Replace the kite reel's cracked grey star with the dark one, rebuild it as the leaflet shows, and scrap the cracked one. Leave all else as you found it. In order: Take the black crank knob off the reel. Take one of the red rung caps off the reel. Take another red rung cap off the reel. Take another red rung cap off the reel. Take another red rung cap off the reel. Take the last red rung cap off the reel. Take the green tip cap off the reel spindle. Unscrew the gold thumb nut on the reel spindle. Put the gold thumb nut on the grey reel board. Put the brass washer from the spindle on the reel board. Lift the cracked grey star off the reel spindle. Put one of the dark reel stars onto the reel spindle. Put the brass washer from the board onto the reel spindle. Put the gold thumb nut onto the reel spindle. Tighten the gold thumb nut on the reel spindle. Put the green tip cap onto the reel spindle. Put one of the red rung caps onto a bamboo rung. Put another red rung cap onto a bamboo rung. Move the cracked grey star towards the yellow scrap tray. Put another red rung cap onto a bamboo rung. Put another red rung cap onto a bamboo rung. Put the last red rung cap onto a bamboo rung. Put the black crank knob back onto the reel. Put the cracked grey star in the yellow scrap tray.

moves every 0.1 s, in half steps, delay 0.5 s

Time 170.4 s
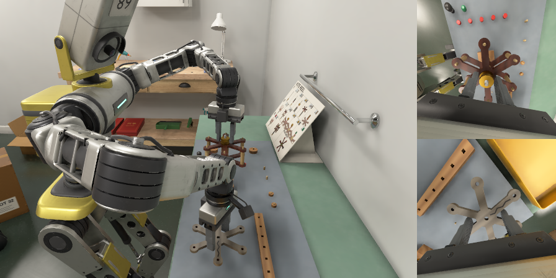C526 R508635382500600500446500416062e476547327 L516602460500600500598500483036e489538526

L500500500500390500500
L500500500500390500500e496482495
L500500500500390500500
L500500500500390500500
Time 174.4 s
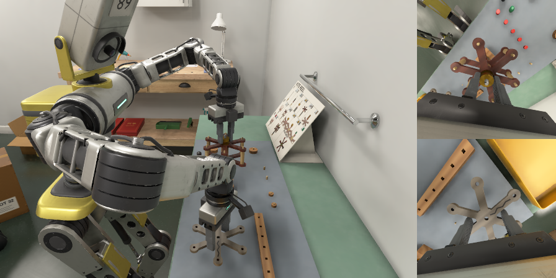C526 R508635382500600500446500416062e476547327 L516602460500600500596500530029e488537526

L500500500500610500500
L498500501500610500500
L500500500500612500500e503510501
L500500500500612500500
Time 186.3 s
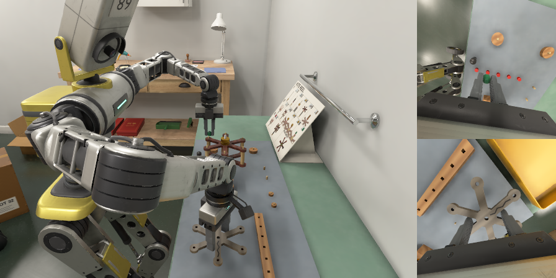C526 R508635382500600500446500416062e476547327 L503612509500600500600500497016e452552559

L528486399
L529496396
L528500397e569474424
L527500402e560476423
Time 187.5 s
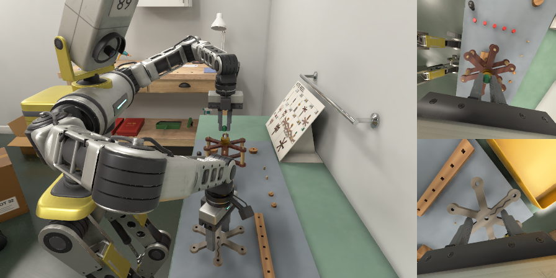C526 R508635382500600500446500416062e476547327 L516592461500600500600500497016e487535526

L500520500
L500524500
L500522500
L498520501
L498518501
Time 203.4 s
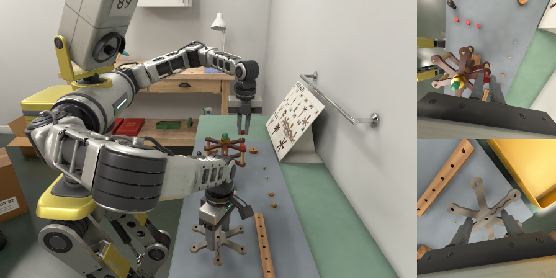C526 R508635382500600500446500416062e476547327 L532597467500600500600500497014e490539525

L500518500
L500512500
hold
hold
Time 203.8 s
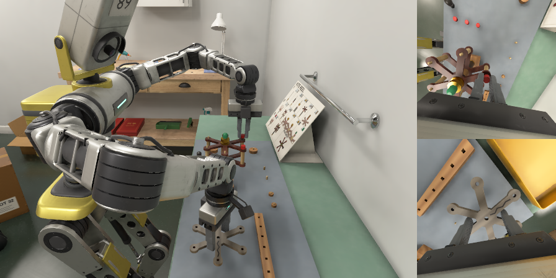C526 R508635382500600500446500416062e476547327 L532602468500600500600500497014e490542526

hold
L498502501
L498498501
L500498500
L500498500500500500519
hold
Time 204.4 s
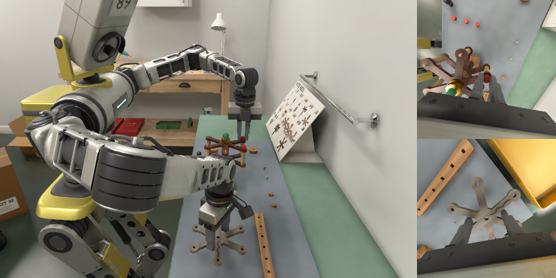C526 R508635382500600500446500416062e476547327 L532603468500600500600500497014e490542526

hold
hold
L500496500
L500482500
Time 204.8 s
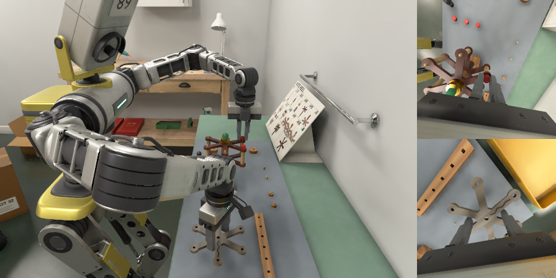C526 R508635382500600500446500416062e476547327 L532603468500600500600500497019e490542526

L499468503
L494468514
L486480531e479486526
L473490558
L462498577
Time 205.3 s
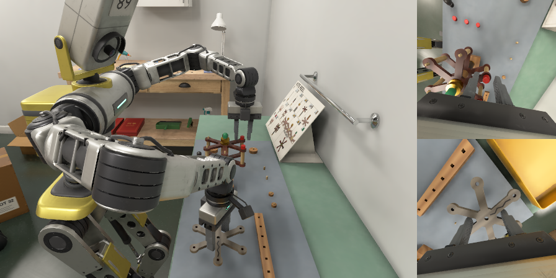C526 R508635382500600500446500416062e476547327 L532602468500600500600500497033e490542526

L456506588
L456516591
L463534578
L471556559e454524543
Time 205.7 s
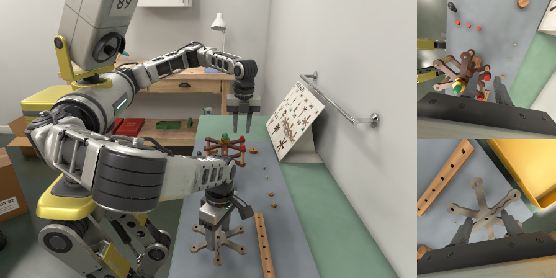C526 R508635382500600500446500416062e476547327 L531597471500600500600500497033e488540529

L483580537e476526523
L490596521e489532514
L495606509e505536502
L499608503e512534496
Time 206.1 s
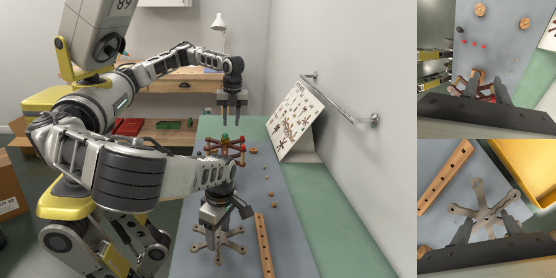C526 R508635382500600500446500416062e476547327 L521599491500600500600500497033e472544547

L502606499e516534492
L500598500e519534488
L500574500e513526491
L500548500e508516494
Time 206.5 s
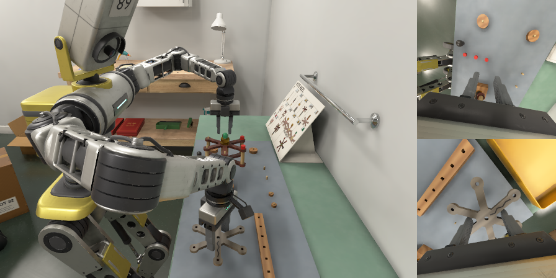C526 R508635382500600500446500416062e476547327 L517617498500600500600500497033e469551550

L500524500
hold
hold
hold
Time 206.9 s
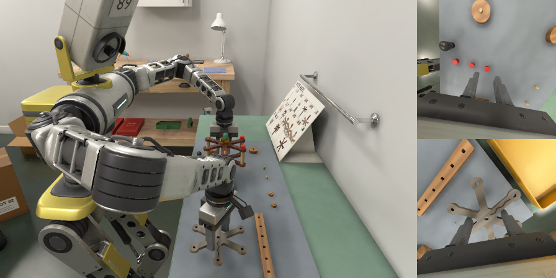C526 R508635382500600500446500416062e476547327 L517637499499600500600501497033e472557548

L500514500
L501526497
L500528500
L500522500
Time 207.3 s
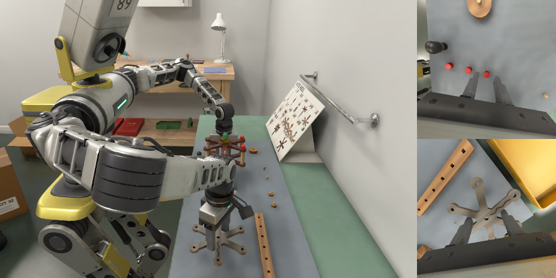C526 R508635382500600500446500416062e476547327 L517644499500600500600500497033e474559547

hold
hold
hold
L500500500500500500467
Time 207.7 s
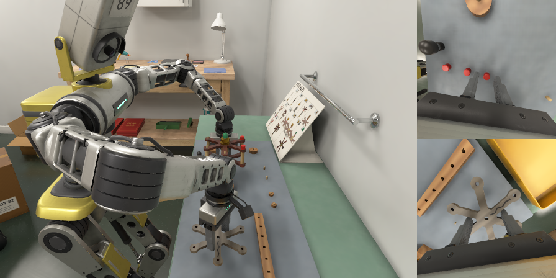C526 R508635382500600500446500416062e476547327 L517648498500600500600500497033e475561547

hold
hold
hold
L500490500
L500472500
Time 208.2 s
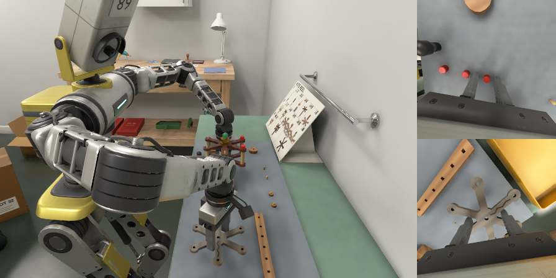C526 R508635382500600500446500416062e476547327 L517649498500600500600500497033e475561546

L500444500
L500418500
L500402500e480460514
L500394500500500500500e481456512
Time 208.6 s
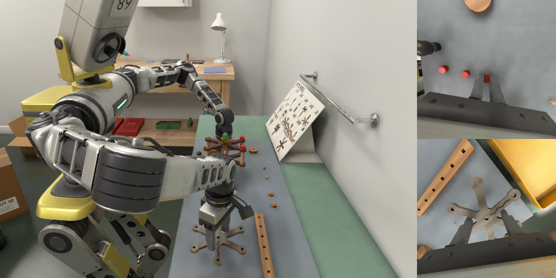C526 R508635382500600500446500416062e476547327 L517649498500600500600500497014e475561546

L501392497
L501392493
L499400480
L499412462
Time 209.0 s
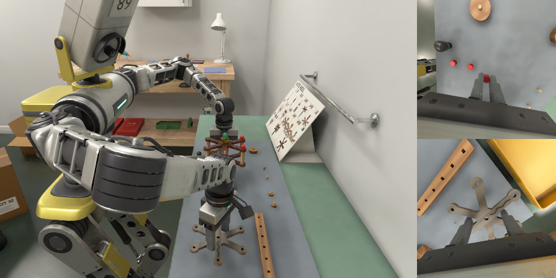C526 R508635382500600500446500416062e476547327 L517632498500600500600500497014e471555549

L500430442
L501452424e543464456
L501474424
L500490442
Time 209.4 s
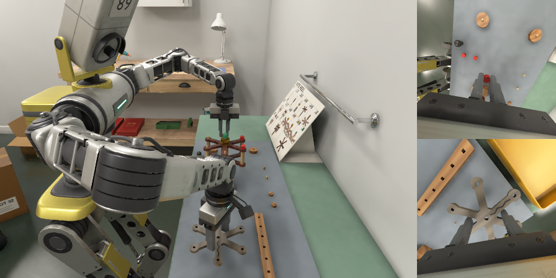C526 R508635382500600500446500416062e476547327 L517609497500600500600500497014e469547550

L500498464
hold
hold
L500500500
